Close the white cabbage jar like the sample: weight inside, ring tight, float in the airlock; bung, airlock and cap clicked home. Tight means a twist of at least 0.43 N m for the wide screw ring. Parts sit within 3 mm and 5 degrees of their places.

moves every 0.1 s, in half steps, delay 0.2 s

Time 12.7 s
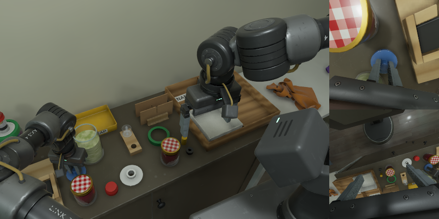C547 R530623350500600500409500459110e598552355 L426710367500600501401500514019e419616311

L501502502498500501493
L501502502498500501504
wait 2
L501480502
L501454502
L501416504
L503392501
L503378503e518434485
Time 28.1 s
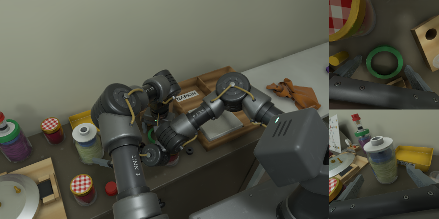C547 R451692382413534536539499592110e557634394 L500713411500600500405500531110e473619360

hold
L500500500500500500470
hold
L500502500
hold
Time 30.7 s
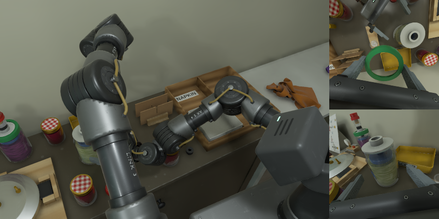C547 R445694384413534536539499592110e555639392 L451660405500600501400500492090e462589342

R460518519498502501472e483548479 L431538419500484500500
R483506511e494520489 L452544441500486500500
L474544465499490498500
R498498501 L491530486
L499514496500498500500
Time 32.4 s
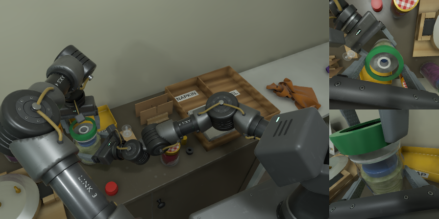C547 R435698388414534537539500592093e551648388 L436677388500600500402500479090e438596327

L501514502
L500510500
hold
hold
L500510500500528500500e507494502
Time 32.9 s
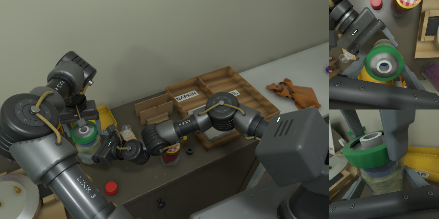C547 R435698388414534537539500592093e551649387 L436680388500600500402500479089e437597327

L500510500500560500500
L500510500498594501500e505496502
L500510500498612501500e501502502
L500508500498624501500e499506503
L500508500500626500500e501502502
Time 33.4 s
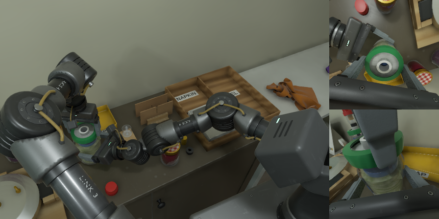C547 R435698388414534537539500592093e551649387 L436680388500600500405500530089e438596327

L500508500500626500500e499502503
L500508500500628500500e499502503
L500508500500628500500e499502503
L500506500501628502500e496506501
L500506500501628502500
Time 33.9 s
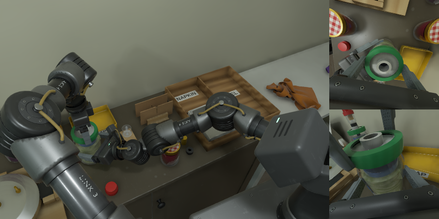C547 R435698388414534537539500592093e551649387 L436680388501600500475500597089e438596327

L500506500500628500500e498504501
L500506500500626500500
L500506500500628500500e498504501
L500504500500628500500e496506501
L500504500500628500500
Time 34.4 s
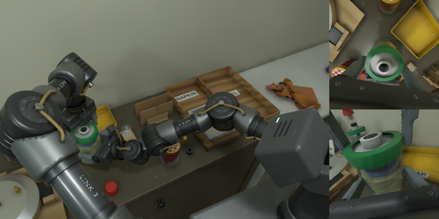C547 R435698388414534537539500592093e551649387 L436681388500600500570500571089e439595327

L500504500500626500500e498502501
L500504500500626500500
L500504500500626500500e496508501
L500502500500628500500
L500502500500628500500e496506500
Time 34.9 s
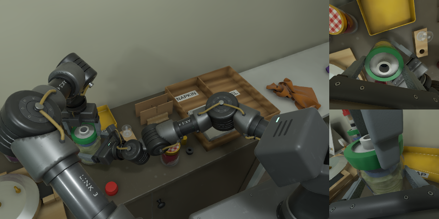C547 R435698388414534537539500592093e551649387 L436681388500600500597500476089e439595327

L500502500500626500500e498504501
L500502500500624500500
L500502500500624500500
L500500500500610500500e506490500
L500500500500590500500e498502501
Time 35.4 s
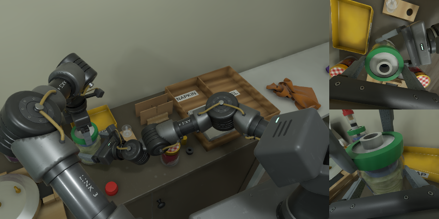C547 R435698388414534537539500592093e551649387 L436681388500600500531500405089e439595327

L500500500500552500500
L500500500500522500500
hold
hold
L500500500500500500511
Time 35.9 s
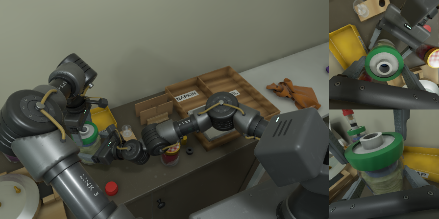C547 R435698388414535537539500592093e551649387 L436681388500600500490500401089e439595327

hold
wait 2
L502500499500496500500
L502500499500478500500
L502500499500454500500
L500498500500426500500
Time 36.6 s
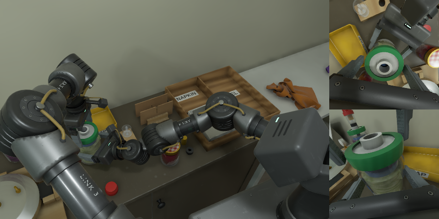C547 R435698389414534537539500592093e551649388 L436681388500600500491500400100e438595327

L500500500500408500500
L500500500500400500500
L502500499500398500500
L502498499500398500500e498504501
L503498501500400500500
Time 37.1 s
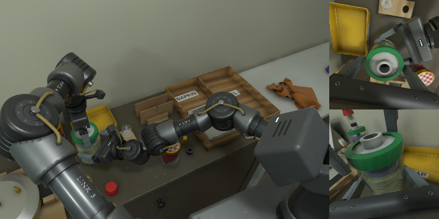C547 R435698389414535537539500592093e551649388 L436681388500600500554500416100e436599327

L500498500500410500500
L501500502500428500500e503498501
L500500500500458500500
hold
L502498499500496500500
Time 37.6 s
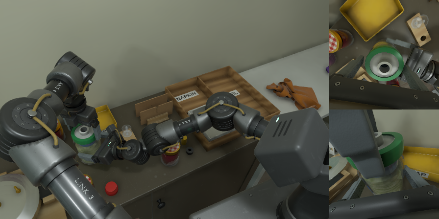C547 R435698389414534537539500592093e551649388 L436681389500600500596500472100e436599328

L500500500500500500479
hold
hold
hold
L500498500501504502500
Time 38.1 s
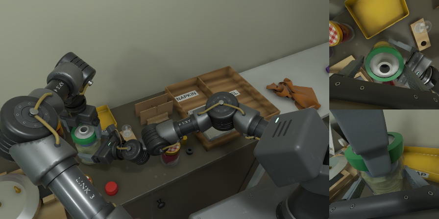C547 R435698389414535537539500592093e551649388 L436681388501600500597499476090e436599327

L500498500501524502500
L500498500501550502500
L500498500501578502500
L500498500501594502500
L500498500501604502500
